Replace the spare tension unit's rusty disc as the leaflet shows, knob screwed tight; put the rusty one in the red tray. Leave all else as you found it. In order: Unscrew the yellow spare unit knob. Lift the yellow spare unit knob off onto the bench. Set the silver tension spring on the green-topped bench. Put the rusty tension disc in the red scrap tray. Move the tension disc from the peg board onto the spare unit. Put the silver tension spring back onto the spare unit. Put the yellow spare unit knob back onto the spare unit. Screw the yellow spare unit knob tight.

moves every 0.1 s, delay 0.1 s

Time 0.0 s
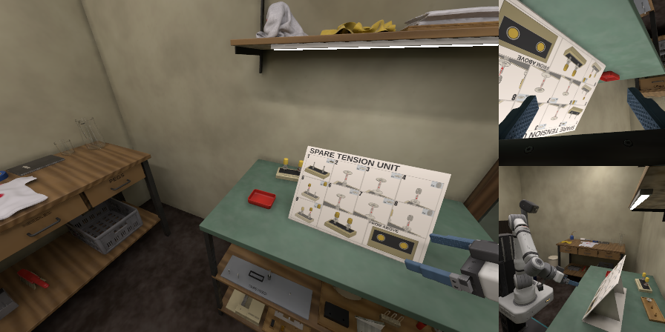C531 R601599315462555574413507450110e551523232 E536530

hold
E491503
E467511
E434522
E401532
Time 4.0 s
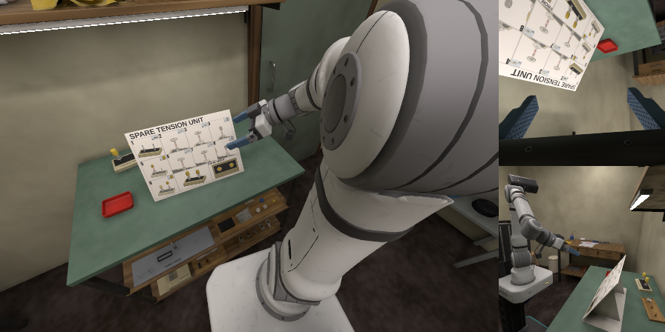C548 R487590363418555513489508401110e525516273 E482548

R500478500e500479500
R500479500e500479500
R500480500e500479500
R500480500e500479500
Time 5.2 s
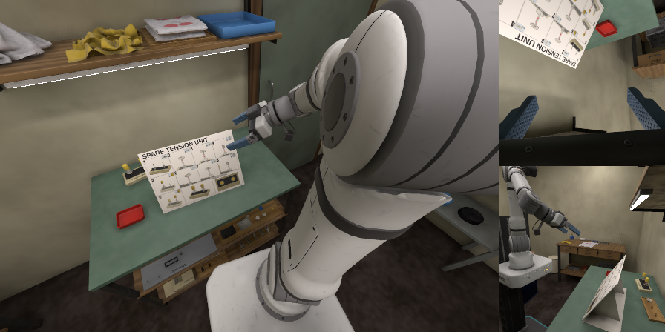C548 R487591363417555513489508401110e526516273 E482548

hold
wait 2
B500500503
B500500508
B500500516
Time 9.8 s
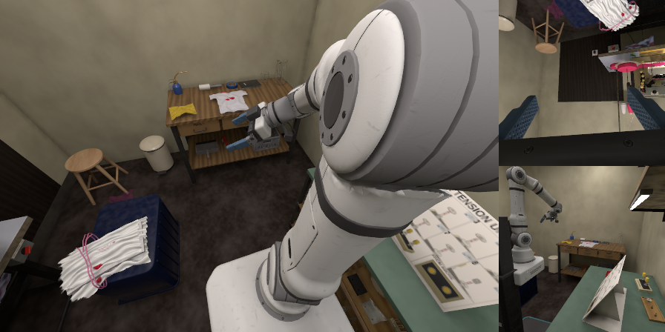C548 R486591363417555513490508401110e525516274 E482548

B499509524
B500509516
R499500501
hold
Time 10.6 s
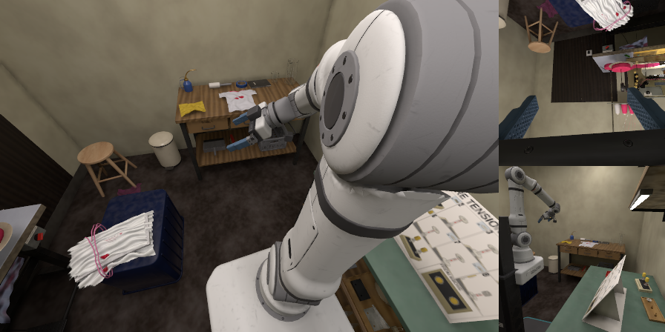C548 R487592363417555513489508401110e526516274 E482548

hold
R500500500
hold
B500500500
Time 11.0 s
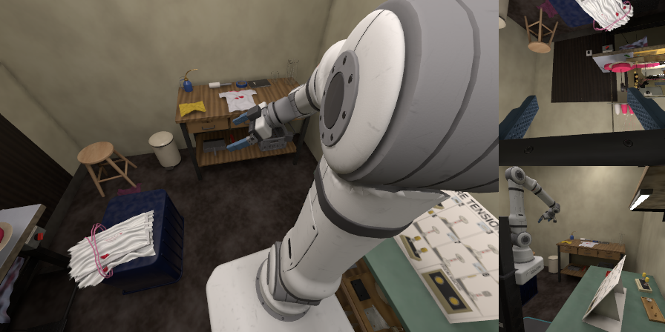C548 R487592363417555513489508401110e526516274 E482548

B504500501
B511500502
B520500503
B529499503
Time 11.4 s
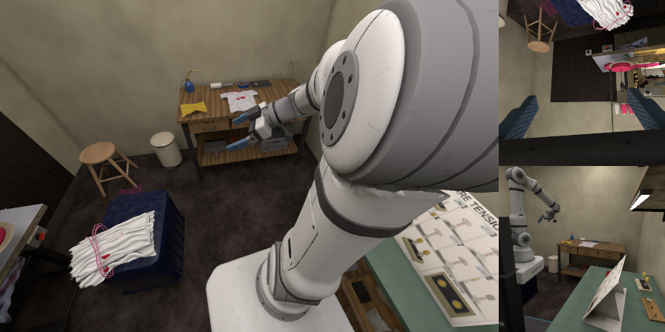C548 R487592363417555513489508401110e526516273 E482548

B536499503
B541499505
R500500500 B546499507
B549499509
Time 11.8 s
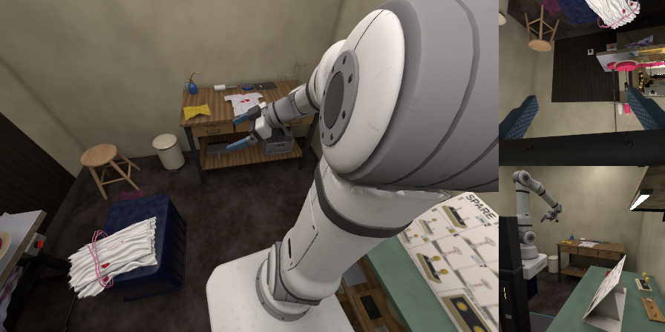C548 R487592363417555513489508401110e526516272 E482548

B550499511
B549499512
B547499513
B542499512
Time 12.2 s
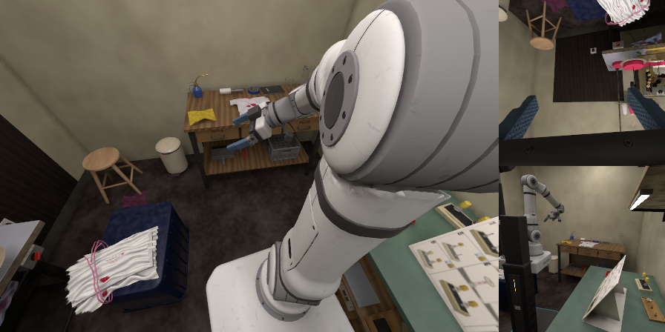C548 R487592363417555513489508401110e526516271 E482548

B536500511
B529500509
B521500505
B511501504
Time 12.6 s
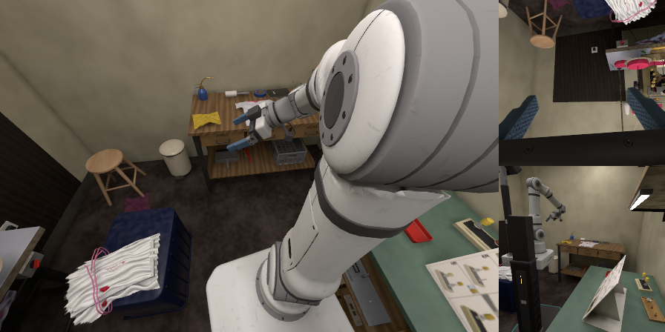C548 R487592363417555513489507401110e526516272 E482548

B504501501
B502501496
B502501489
B504501479
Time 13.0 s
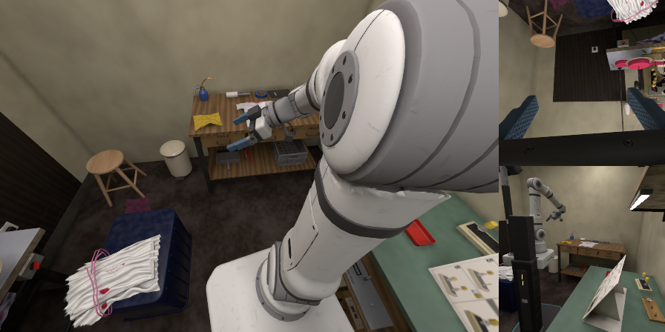C548 R487592363417555513489508401110e526516274 E482548

B506501468
B507500457
B508500449
R501500501 B510500441
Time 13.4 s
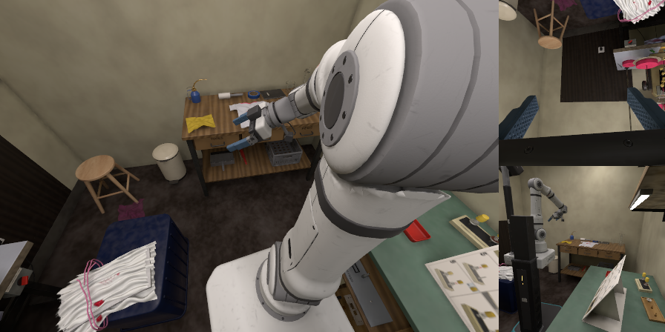C548 R487592363417555513489508401110e526516274 E482548

B513499432
B515499423
B515499416
B516499409
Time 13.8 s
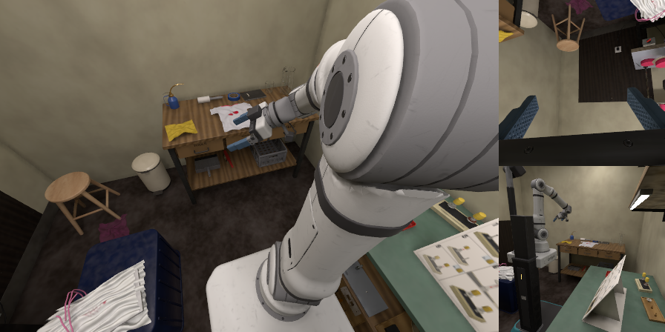C548 R487592363417555513489507401110e526516273 E482548

R501500499 B518497404
B518497399
B518498393
B520495388
